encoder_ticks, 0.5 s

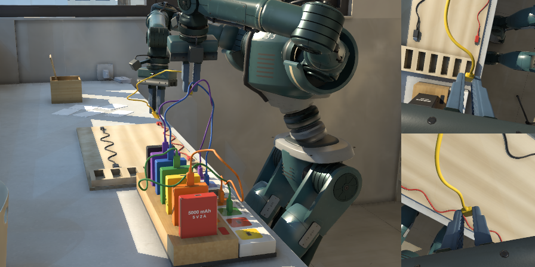R joints 110 41 -106 120 -81 76 37, 390 -121 110, 7 6 -100, 64 -77 -1, 15. L joints 118 54 -96 114 -60 86 -34, 380 165 225, -3 -26 -97, -100 10 1, 12. Torso joints 380. Base. Camera 780 1365 431, -33 -91 -25, -94 33 1
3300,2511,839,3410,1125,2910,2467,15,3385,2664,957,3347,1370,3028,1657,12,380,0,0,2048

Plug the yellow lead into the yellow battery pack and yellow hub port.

3300,2510,839,3410,1125,2910,2467,0,3385,2664,957,3347,1370,3028,1656,0,380,-2,74,2077
